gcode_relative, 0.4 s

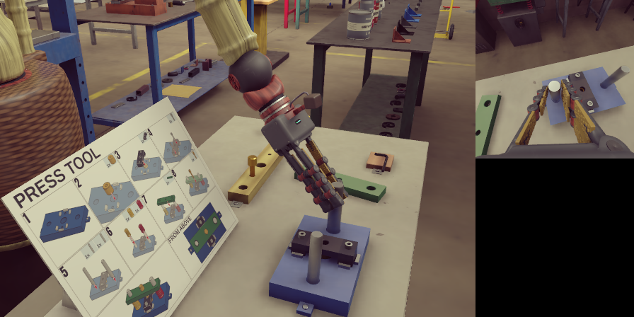R 776 39 107, 65 -18 -74, -27 -96 -1, 30. Base. Camera 867 -752 567, -30 85 -44, 94 33 -1

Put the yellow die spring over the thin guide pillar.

G91 G1 X-1.3 Y0.0 Z1.2 A0.0 B0.0 C0.0 S39.0
